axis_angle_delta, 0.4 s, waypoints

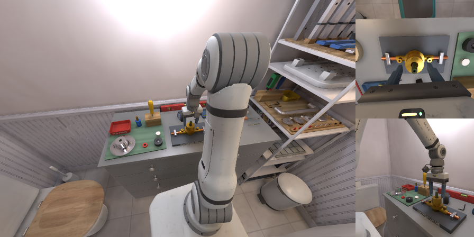R 473 -93 116, 0 0 -100, 5 100 0, 65. Base. Camera 2 127 664, 68 -20 -70, -28 -96 0

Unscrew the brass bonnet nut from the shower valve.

position: -0.1 0.1 -3.2; rotation: 0.43 -0.47 0.77 0.1
base: 0.1 0.0 0.0
